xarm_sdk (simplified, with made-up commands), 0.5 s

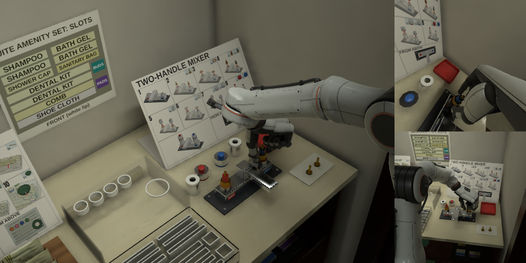R 616 -128 86, 1 1 -100, 9 -100 0, 22, tips 21 36 177, 21 97 178, 9 61 105, -14 57 94, -30 56 84. Base. Camera -11 595 964, 61 -47 -64, -64 -76 -6
arm.set_servo_cartesian([615.5, -128.2, 86.5, -179.8, -0.6, 5.2])
arm.set_gripper_position(136)
arm.move_thumb(21.4, 36.4, 176.5)
arm.move_index(21.3, 97.4, 178.3)
arm.move_middle(9.0, 61.4, 105.0)
arm.move_ring(-14.0, 57.3, 93.9)
arm.move_little(-30.2, 55.5, 84.1)
base.move(0.0, 0.0, 0.0)

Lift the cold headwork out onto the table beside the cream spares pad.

arm.set_servo_cartesian([616.3, -126.6, 85.2, -180.2, 0.3, -49.8])
arm.set_gripper_position(97)
arm.move_thumb(21.5, 39.9, 176.0)
arm.move_index(21.5, 90.8, 178.3)
arm.move_middle(8.8, 61.2, 105.0)
arm.move_ring(-13.9, 57.1, 93.6)
arm.move_little(-30.1, 55.8, 83.7)
